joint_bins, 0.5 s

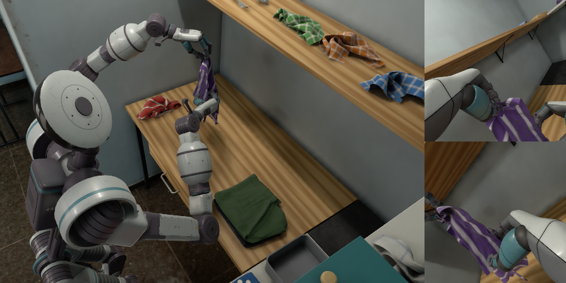R joints 67 7 -51 111 0 -61 119, 733 261 1165, 35 91 -21, 93 -36 0, 36, tips 21 30 153, 30 87 155, 6 86 155. L joints 97 66 -42 104 91 -56 -1, 763 316 1344, 41 -29 -86, -70 51 -50, 0, tips 21 -51 152, 30 -70 154, 5 -71 154. Torso joints 472. Base. Camera 16 -878 2212, 40 58 -71, 84 -54 2

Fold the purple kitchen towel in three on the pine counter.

122 127 123 128 123 133 130 63 128 130 128 128 127 128 128 126 128 128 128 128 128 128 128 128 0 128 128 128 128 128 128 128 128 128 128 128 128 128
